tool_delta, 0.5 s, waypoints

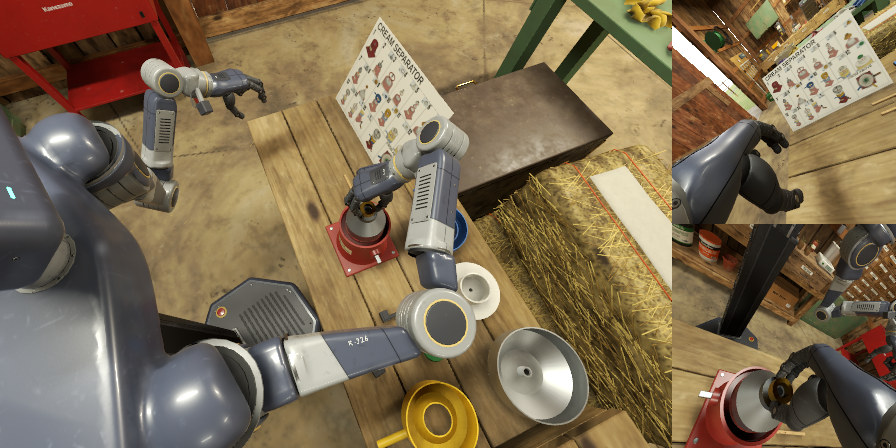R 69 634 314, 0 100 -1, -100 0 -9, 29, tips 15 25 124, 24 69 125, 6 69 125, -10 40 63, -21 39 57. L -246 647 643, 21 96 16, -77 26 -59, 60, tips 15 -9 124, 23 -84 126, 7 -84 125, -10 -40 66, -21 -39 59. Base. Camera 864, -1 92 40, 100 1 0

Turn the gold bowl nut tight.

R500500500501500568485t501514497i500494499m500493498r500500495l500500497 L500500500500500500501t500500500i500500500m500500500r500500500l500500499 B500500500
